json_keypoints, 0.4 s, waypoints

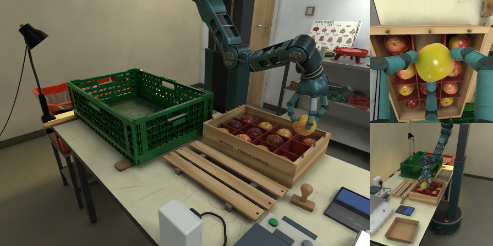R 117 538 177, 8 7 -99, 87 -49 3, 60, tips 0 -33 152, 37 21 152, -34 19 152. Base. Camera 893 797 532, -59 -67 -45, -75 67 0
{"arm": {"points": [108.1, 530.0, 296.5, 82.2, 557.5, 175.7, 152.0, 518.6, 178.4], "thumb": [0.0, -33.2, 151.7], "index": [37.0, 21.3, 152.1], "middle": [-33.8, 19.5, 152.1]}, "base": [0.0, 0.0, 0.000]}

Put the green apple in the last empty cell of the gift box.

{"arm": {"points": [108.9, 529.2, 256.3, 89.1, 553.6, 136.0, 146.0, 522.0, 137.8], "thumb": [0.0, -20.1, 147.6], "index": [19.0, 8.3, 146.1], "middle": [-12.8, 9.5, 145.1]}, "base": [-0.1, 0.0, 0.000]}
